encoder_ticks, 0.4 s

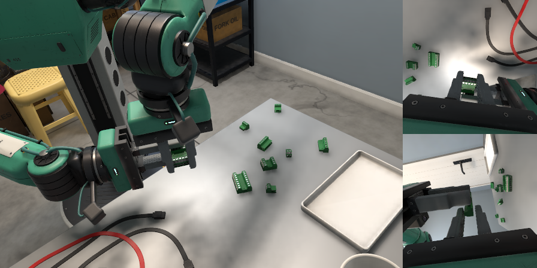R joints 63 -18 -74 50 -36 37 2, 550 424 114, -19 98 0, -1 0 -100, 21. L joints -50 125 39 94 113 -75 -143, 586 433 118, -5 -1 -100, 20 -98 0, 25. Torso joints 575. Camera 939 515 473, -76 -9 -64, -2 99 -12
2767,1842,1211,2614,1637,2472,2065,21,1484,3470,2490,3119,3334,1189,421,25,575

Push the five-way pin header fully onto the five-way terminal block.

2768,1842,1211,2613,1637,2472,2067,0,1484,3470,2490,3119,3335,1189,420,0,575
